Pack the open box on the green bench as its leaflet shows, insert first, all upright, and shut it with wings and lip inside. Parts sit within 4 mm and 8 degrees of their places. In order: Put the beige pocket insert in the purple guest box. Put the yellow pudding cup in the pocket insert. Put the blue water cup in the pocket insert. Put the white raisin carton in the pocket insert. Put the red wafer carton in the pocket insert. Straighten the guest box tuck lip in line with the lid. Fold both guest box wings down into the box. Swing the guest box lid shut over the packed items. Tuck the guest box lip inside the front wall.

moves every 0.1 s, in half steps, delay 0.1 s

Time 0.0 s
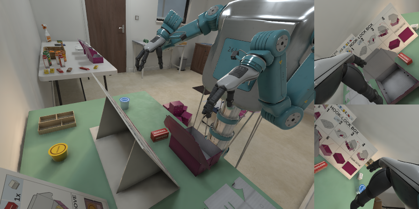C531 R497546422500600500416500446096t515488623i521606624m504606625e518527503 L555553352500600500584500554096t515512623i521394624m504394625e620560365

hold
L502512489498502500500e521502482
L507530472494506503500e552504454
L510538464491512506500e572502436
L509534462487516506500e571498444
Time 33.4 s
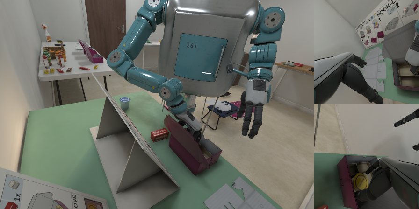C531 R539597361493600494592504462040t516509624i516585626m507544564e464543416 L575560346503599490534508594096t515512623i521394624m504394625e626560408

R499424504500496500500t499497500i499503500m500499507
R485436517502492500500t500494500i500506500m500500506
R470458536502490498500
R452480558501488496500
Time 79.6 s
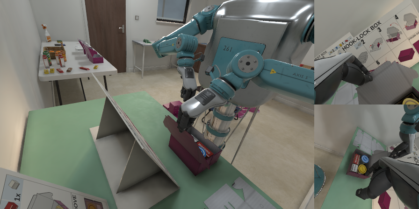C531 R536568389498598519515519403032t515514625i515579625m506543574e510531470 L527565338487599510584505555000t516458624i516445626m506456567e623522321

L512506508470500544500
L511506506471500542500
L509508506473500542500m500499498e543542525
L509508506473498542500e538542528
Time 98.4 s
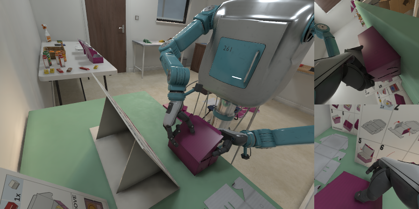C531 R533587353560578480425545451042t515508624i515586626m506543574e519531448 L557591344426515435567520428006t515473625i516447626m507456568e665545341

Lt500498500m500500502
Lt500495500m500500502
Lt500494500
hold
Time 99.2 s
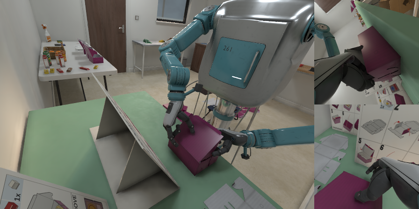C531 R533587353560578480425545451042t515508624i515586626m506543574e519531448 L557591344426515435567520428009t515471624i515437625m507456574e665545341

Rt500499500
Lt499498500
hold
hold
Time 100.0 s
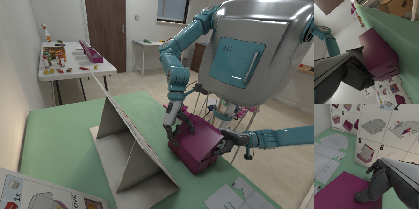C531 R533587353560578480425545451043t515507624i515586626m506543574e519531448 L560591345424516437565518426007t515468625i515437625m507456574e667542339

R505502503500502500500 L548494540484512491500
R505502503 L535496546482508489500
R505504503 L514498554481506487500
R507506503 L498500564479506488500
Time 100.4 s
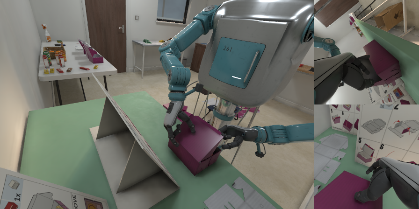C531 R534587354560578479425545452043t515507624i515586626m506543574e519532449 L569589353420514442559504420007t515469625i515437625m507456574e674538338

R509510506 L492502569480506490500
R512512508 L494504568480508490500
R512514508t499500500 L497504560480508491500
R512516508 L497504547482508493500
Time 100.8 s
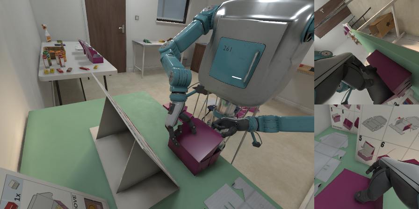C531 R536589355560578479425545452043t515507624i515586626m506543574e520533450 L568590367418513444555487417008t515469625i515437625m507456574e676543346

R509518506 L488504525487506494500
R507516505 L482502503491504496500
R505510503 L487500494
Rt500503500i500497500 L495500497498500500500
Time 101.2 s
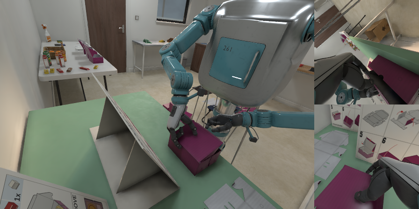C531 R538592356560578479425545452043t515507624i515587626m506543574e521535451 L566590373416510446551476417008t515469625i515437625m507456574e676546351

R502502502t500507500i500493500m500500497
L500500500
Rt500506500i500494500m500500497
Rt500504500i500495500m500500497
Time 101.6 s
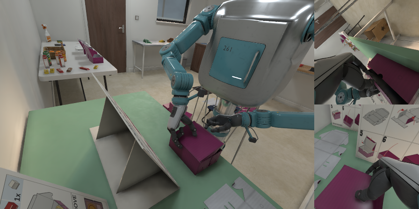C531 R538593356560578479425545452036t516512625i515583626m506543572e521535451 L566590373416509446551476417008t515469625i515437625m507456574e676546351

Rt500502500i500497500m500500497 L497498496
R502500502m500501498 L491496494
R505500503t499501500 L488496492
R502500502m500500501 L486500490
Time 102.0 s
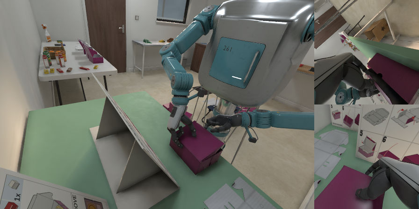C531 R538592356560578479425545452033t516514625i515581626m506543569e521535451 L565590372416510446550476417007t515469625i515437625m507456574e675546351

Ri500498500m500500502 L486504488503500504500i500499501
R504502499500500500500m500500503 L484506489507500507500
Rt499499500i500499500 L486506490514498508500
R504504501t499499500 L488506492521496512500
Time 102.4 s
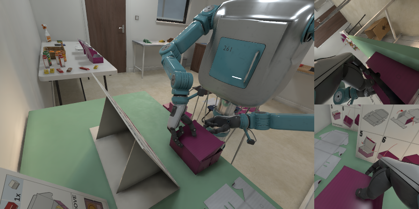C531 R538592356560577479425545452032t516515625i515581626m506544570e521535451 L563591371416509447551479416008t515469625i516437625m507456574e673547350

R504504501498500502500m500500501e496498503 L491506494521498514500
R504506501497500505500 L491504494521498514500
R504506501497500505500 L491502496516498511500t501501500
hold
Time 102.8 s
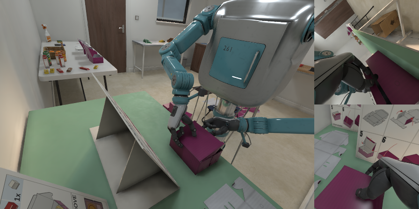C531 R538592356559578478424543451033t516515624i515582626m506544572e520535452 L561592370416510446554496416007t514469624i515436626m507456574e669547347

Lt501501500
Rm500500501 L497500496
hold
Li499499500
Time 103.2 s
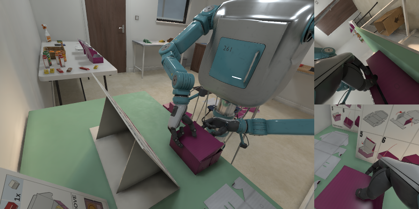C531 R538592357558578477424542451033t516515624i515582626m506544572e520535452 L561593370416510447554500416008t515470624i516437626m507456574e668548346

L498500498500500500500
R504504501498500502500
R505506503495500507500 L497502496
R507508503494500509500 L500502498
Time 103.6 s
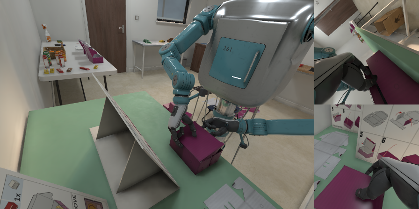C531 R538592357557579476423541451033t516514624i515582626m506544573e520535452 L561593370416510447553500416008t515470624i515437626m507456574e668548346

R507508503496500509500 L500502498i500500499
R507508503496500509500 L500500500
R504508501496500509500 L502498502
R504510501497500507500 L505498503t499499500i499498500
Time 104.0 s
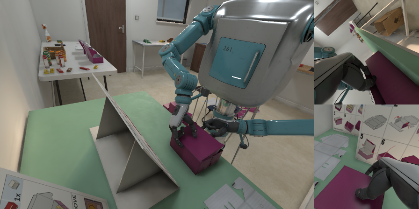C531 R538593357552581473421534449033t517514624i515581626m506544573e520536454 L561594370416510447554500416008t516470624i516438624m507456574e668548346

R504510501497500507500t498496500i500504500 L505498503t499495499i500502500m500500499
R505510503496500509500t498495500 L509498504t500492498i501505499m500500497
R507510503496500509500 L516494509t499493498
R504510501496500509500t497494500i500502500m500500501 L518494511i500504499m500500497
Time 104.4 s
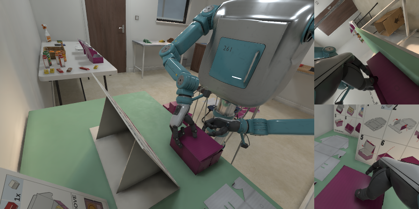C531 R539594357548583471419529448038t517511624i515584626m506544573e521537455 L563593371416509447554500416001t516464623i516441624m507456572e669547346

R502504500494500509500t498496500i500502500 L516496509t499506502i499495502m499500502
R502502500495500507500t498497500 Lt499507502
R500502500 L502500502m500500502
Lm500500502
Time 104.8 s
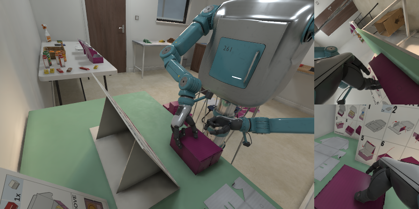C531 R539594357544584469418523448044t515506625i515586626m506544574e522539456 L565592372416510446554500416006t515468624i516438625m506456573e671546347

R500500500 L500500500m500500501
hold
L507498505
R500502500498500502500 L514496512
L514498512
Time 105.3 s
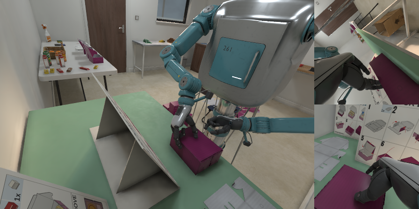C531 R539595357544584469418523448044t515506625i515586626m506544574e522539456 L566592373416510447554500416007t515469624i515437626m506457574e671546347

Rt500501500
Rt499502500
hold
Rt499499500i500503500 Lt500501500
R500494500t499493500i500509500 L504498501t500506500i499494500
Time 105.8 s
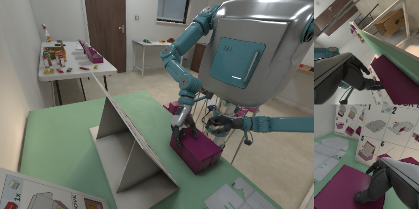C531 R539595357543584468418522447044t515506624i515586626m506544574e522539456 L567592374416510447554500416007t515469624i515437626m506457574e672546347

R500484500t499486499i500512500 L509496504t500512500i499488500
R500466500t500489500 L518492511t500516500i500484500
R498450502t501495500 L527488513t500518500i500483500
R497432515 L538480505t500518500i500483500
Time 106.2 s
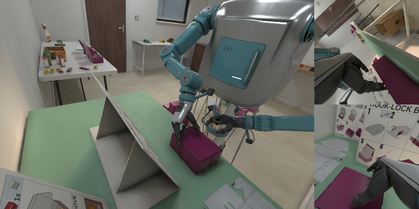C531 R539589357543584468418522447064t514493624i515599626m506544574e521538457 L570590376416510447554500416028t515483625i515423626m506456574e674545347

R492418532e462470525 L548468495t500518500i500483500
R488416545e458468534 L554458482t500514500i500486500
R487422551e461470540 L552456474
R488436547e470474536 L544462474
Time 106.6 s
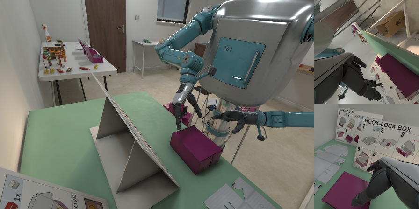C531 R537573365542585468418521448063t515494624i515599626m506544574e514533461 L581583374416510447554500416060t515504625i515401626m506456574e681538343

R490452536e479480528 L533472480
R496474521e487488517 L518484488
R498490509 L507494495
hold
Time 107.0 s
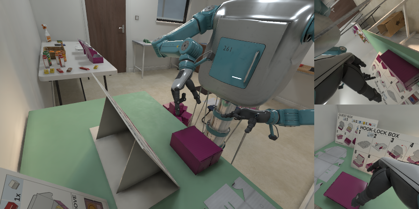C531 R536564371543585468418522448063t515494624i515599626m506544574e509529468 L587578370416510447554500416062t515506625i515400626m506456574e685529338

hold
hold
hold
hold
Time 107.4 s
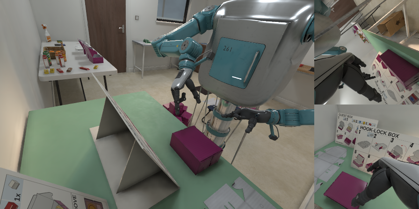C531 R536564371543585468418522448063t515494624i515599626m506544574e509529468 L587578370416510447554500416062t515506625i515400626m506456574e685528338

hold
hold
hold
hold
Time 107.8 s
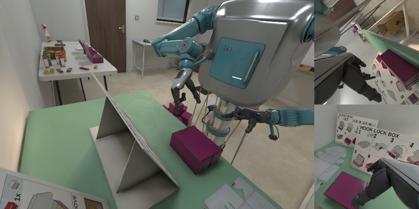C531 R536564371543585468418522447063t515494624i515599626m506544574e509529468 L587578370416510447554500416062t515506625i515400626m506456574e685528338

done
